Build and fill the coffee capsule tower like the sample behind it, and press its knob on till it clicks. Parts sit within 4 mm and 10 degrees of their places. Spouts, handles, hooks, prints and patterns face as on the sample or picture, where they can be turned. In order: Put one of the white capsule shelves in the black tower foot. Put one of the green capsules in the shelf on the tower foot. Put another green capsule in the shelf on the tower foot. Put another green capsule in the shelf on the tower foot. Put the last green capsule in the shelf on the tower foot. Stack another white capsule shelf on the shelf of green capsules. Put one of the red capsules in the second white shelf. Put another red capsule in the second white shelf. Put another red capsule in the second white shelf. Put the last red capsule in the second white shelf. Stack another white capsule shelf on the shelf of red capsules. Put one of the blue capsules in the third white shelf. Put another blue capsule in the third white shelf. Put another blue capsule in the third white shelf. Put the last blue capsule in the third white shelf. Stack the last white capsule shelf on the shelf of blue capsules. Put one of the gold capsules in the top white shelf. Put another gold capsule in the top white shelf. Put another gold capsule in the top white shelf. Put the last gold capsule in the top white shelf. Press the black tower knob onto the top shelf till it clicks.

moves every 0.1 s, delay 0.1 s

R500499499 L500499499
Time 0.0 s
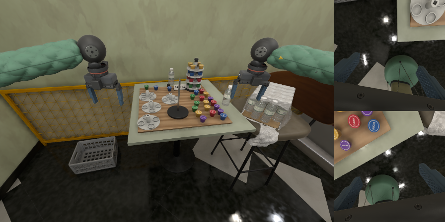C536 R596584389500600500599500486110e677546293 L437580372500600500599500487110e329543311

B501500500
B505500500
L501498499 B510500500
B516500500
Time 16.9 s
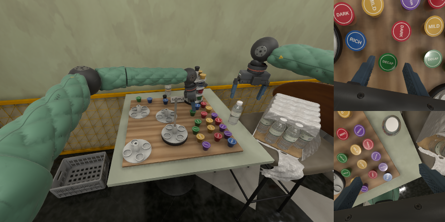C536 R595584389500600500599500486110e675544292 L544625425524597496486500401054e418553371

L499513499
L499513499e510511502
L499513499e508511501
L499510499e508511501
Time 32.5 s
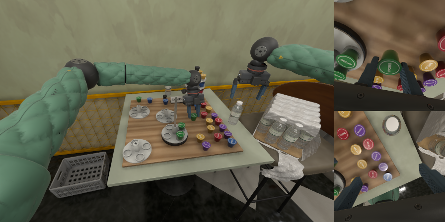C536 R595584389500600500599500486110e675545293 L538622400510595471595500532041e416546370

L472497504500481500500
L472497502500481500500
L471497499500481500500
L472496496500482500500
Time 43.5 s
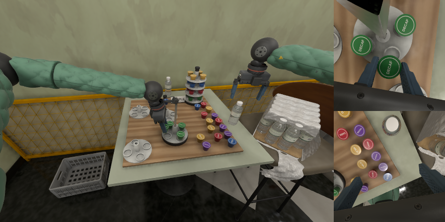C536 R596584389500600500599500486110e676545293 L500620373524597499492500400041e367534348

L507508498499505499500
L503506501500502499500
hold
hold
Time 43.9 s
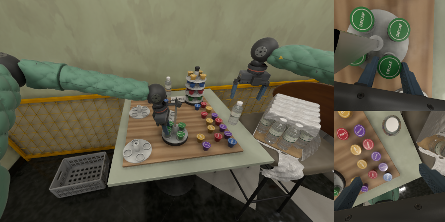C536 R595585389500600500599500486110e676545293 L503623372524597496486500401041e369536350

L499499499
hold
L499503499
L499507499
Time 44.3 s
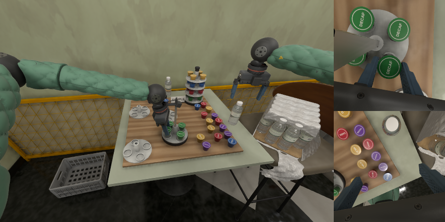C536 R596584389500600500599500486110e676545293 L502623372524597497486500401041e369537351

L499509499
L499508499500501500500
L499506499
L499504499500500500513
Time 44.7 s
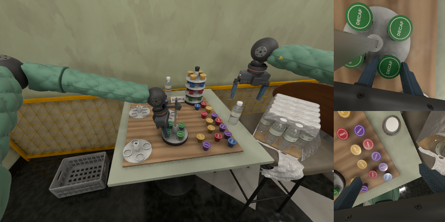C536 R595584389500600500599500486110e676545293 L502627372524597496485500401041e370539351

hold
hold
L499499499
L499498499
L499490499e503495501
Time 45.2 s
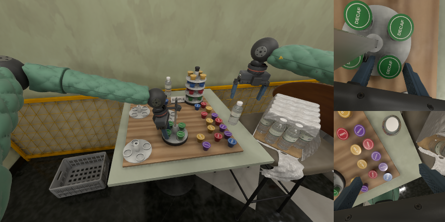C536 R595584389500600500599500486110e676545293 L502628372524597496486500401054e370539351

L498481498
L495476496500503498500
L491476494499506495500
L483478491498509491500
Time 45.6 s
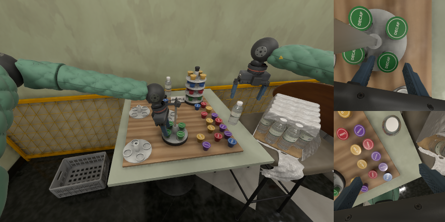C536 R595584389500600500599500486110e676545293 L501621371526597496483500401054e368536350

L475480487498511489490
L469484484497512488500e460515470
L466487482496512488500
L466493482495512489500
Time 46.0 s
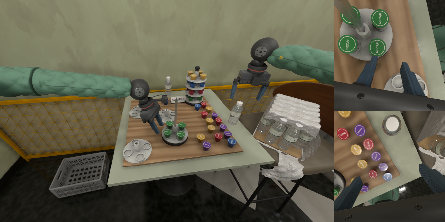C536 R596584389500600500599500486110e676545293 L491614366539591487468500405044e353540339

L465500482495513489500
L466507482494513489500
L467512482494513489500
L470513483494512490500e481519477
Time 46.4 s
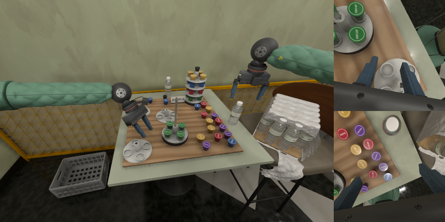C536 R596584389500600500599500486110e676545293 L477615359549583473452500412044e338549324

L473513485494511491500e486514482
L479511489496508494500
L486509492498505497500
L494504495499502499500
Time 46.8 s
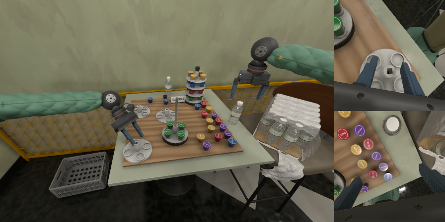C536 R596584389500600500599500486110e677545293 L467620354553575461440500420044e330555314

hold
hold
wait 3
L501499499
L502499499
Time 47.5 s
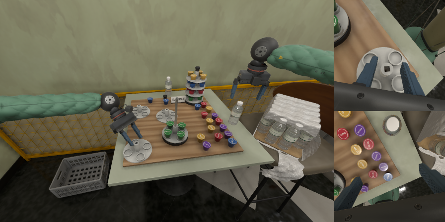C536 R596584389500600500599500486110e676545293 L466621353553574460440500420044e329556313

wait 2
L500498499
L500499499
L500504499
L500509499
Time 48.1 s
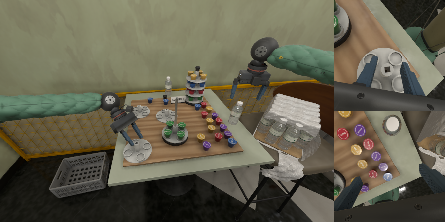C536 R596584389500600500599500486110e676545293 L467621353553574460440500420044e330556314

L500512499
L500513499
L500514499
L500513499
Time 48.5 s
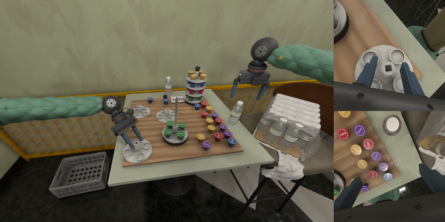C536 R596584389500600500599500486110e676545293 L466626353553574459439500420044e330558314

L500510499
L501506499
L501502499
hold
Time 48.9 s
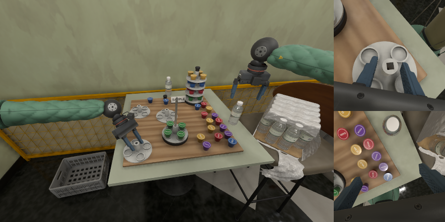C536 R596584389500600500599500486110e676545293 L466631353553574459440500420044e330560315

L500499499500500500477
hold
hold
hold
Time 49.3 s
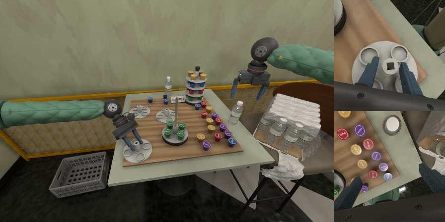C536 R596584389500600500599500486110e676545293 L467631353553574459439500420029e330560315

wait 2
L500497500500500500496
L501488500e505496506
L504476501e504492506
L508461504e504487508
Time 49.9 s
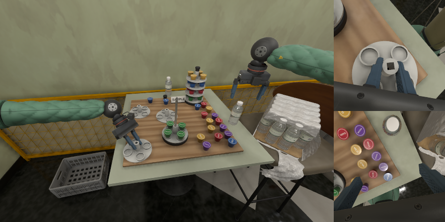C536 R596584389500600500599500486110e676545293 L467630353553574459440500420025e330560315

L512452507500498500500e506486509
L515446512500497500500e511483514
L515445516500497500500e511483515
L515446519500497500500e515483518
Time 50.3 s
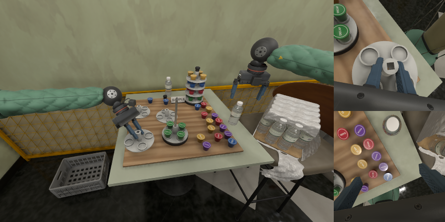C536 R596584389500600500599500486110e677545293 L471612357554574461441500419025e332553317

L515447520500497500500e515483518
L518447519500497500500e519482521
L520448518500497499500e520481521
L525448514500497499500e521481522
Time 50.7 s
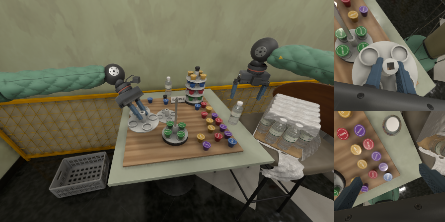C536 R596584389500600500599500486110e676545293 L477591365555574463445500417025e337545322

L529451509500497500500e525480524
L535452506501497500500e527478525
L540459503500497500500e531479527
L543471505500497500500e534484529
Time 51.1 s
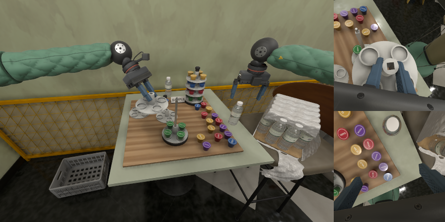C536 R596584389500600500599500486110e676545293 L489571370557575465448500414025e345536330

L543483510500497500500e537488530
L540496514500497499500e535495528
L536504516e534498526
L527509513e527503521
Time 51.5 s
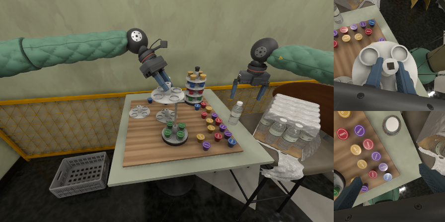C536 R596585389500600500599500486110e676545293 L506563374558574467452499412025e358530341

L517509508501499500500e519505515
L507505503
hold
hold
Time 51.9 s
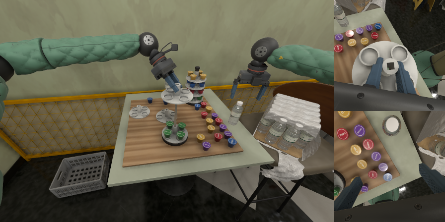C536 R595585389500600500599500486110e676545292 L514567378559574469453500412025e365530346

hold
hold
hold
L498499499
hold
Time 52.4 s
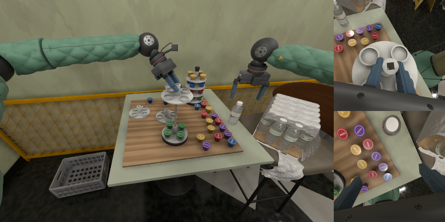C536 R596585389500600500599500486110e676545293 L514567378559575469453500412025e365530346

hold
L498498499
hold
hold
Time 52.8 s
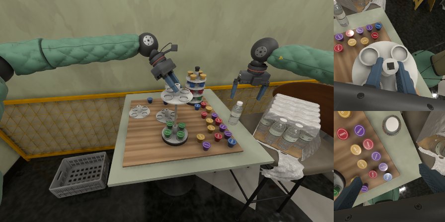C536 R595584389500600500599500486110e676545293 L514567378559575469453500412025e365530346

L499500499
L499502499
L499504498
L498504498500499500500
L498504499
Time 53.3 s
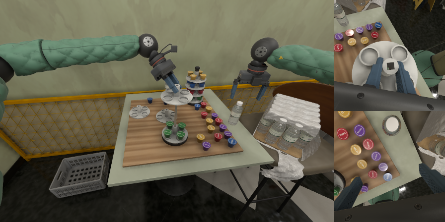C536 R596585389500600500599500486110e676545293 L514568378559575469453500412025e365531346

L499505499
L500505499
L499505499
L499504499
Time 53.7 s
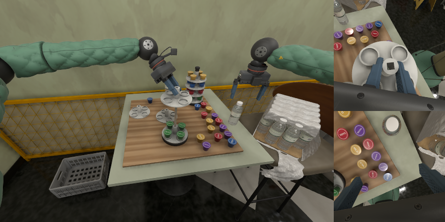C536 R596584389500600500599500486110e676545293 L514571378559575469454500411025e364532346

L499504499
L499503499
hold
hold
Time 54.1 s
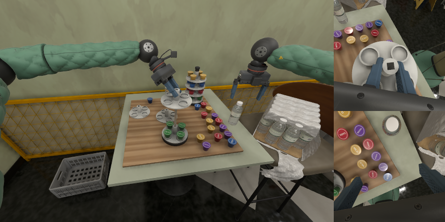C536 R596585389500600500599500486110e676545293 L514573378559574469454500411025e364533346

hold
L499507499e505504504
L499518499e505509505
L499531499e502517505
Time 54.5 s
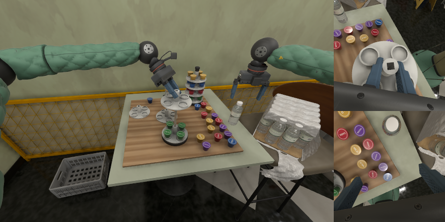C536 R596584389500600500599500486110e676545293 L514575378559575469454500411025e364533346

L499538499e503521506
L499539499e504520506
L499535499e505518506
L499531499500500500500e503518505
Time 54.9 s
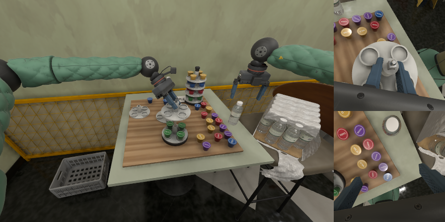C536 R596584389500600500599500486110e676545293 L514590378559574469454500411025e364539347

L499532499e504517505
L499536499e506520506
L499540499e506521506
L499530499
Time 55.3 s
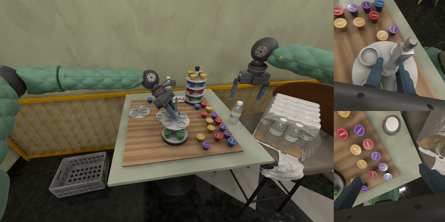C536 R596584389500600500599500486110e676545293 L514605378559574469454500411025e365545348

L499518499500500500519
L499506499
hold
hold
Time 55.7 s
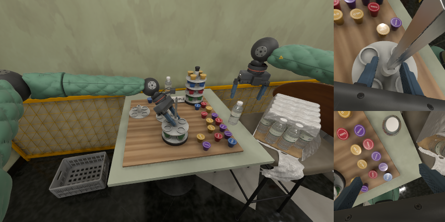C536 R596584389500600500599500486110e676545293 L514613378559574469454500411044e365550349

hold
hold
L493490503
L486482506
L483478508501501500500e493495495
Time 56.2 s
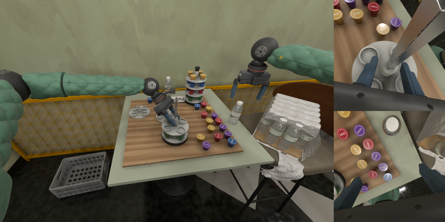C536 R595584389500600500599500486110e676545293 L513611378559574469453500411044e364550349

L485480508501503501500e497494498
L493487511501504502500e509496506
L503495517502505504511e521497514
L517503525503509506500e538499525
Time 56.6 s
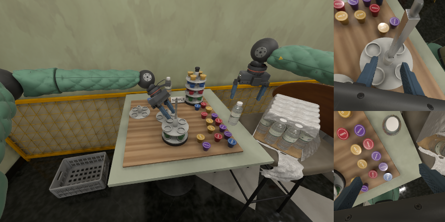C536 R596585389500600500599500486110e676545293 L508605383557575468451500413044e362547347

L527508533505513507500e554500533
L534512536506515508500e566498536
L537514535507515508500e571499534
L542514531508516508500e573500530
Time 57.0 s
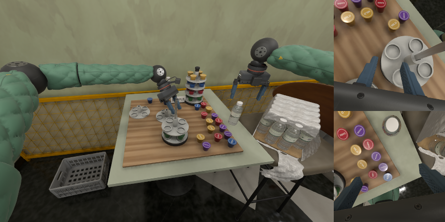C536 R596585389500600500599500486110e676545293 L517608395544582464437500422044e380545358

L545513527509516508500e577501527
L548513523510516507500e579501523
L549514519510516507500e578503518
L549515517510516506500e578505514
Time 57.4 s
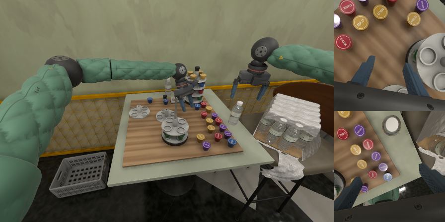C536 R595584389500600500599500486110e676545292 L535614407527590465421500438055e409543368

L548514516510515505500e573508509
L542514516510514504500e567511506
L533514515508511503500e557512503
L522513513506507502500e543512501
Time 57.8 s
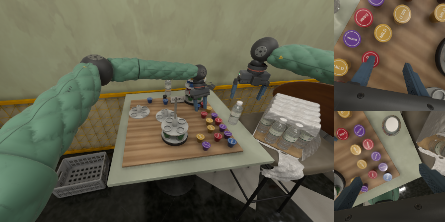C536 R595584389500600500599500486110e675545292 L554620414513595473410500457055e435544372

L513511510504504501500e530513500
L505506505e519510500
Le512508500
hold
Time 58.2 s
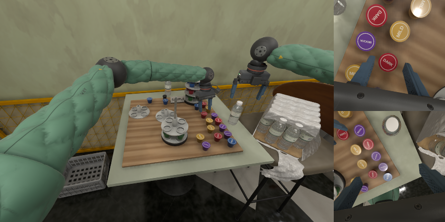C536 R595584389500600500599500486110e675545293 L561625419508597477407500464055e446545372

hold
hold
hold
L499505500
L499512500
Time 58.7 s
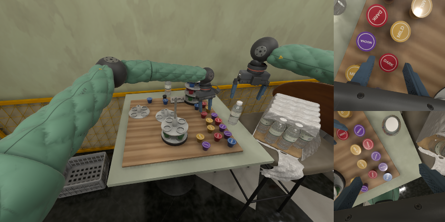C536 R595584389500600500599500486110e675545293 L561625419509597478407500464055e446545372

L499517500
L499516500
L499512499
L499508499
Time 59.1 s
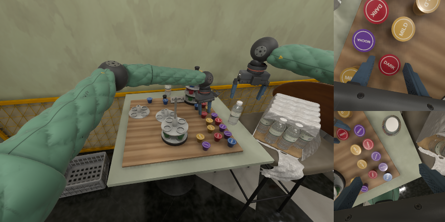C536 R595584389500600500599500486110e675545293 L561631419509597477407500464055e446550372

L499502499
hold
L499498499500499500484
hold
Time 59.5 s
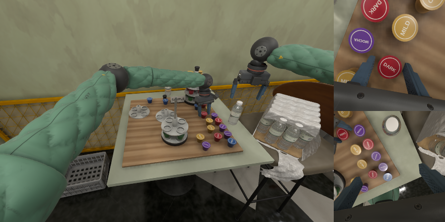C536 R595584389500600500599500486110e675545293 L561634419509597478407500464055e447551372

hold
hold
L499496499
L498488498e506497499
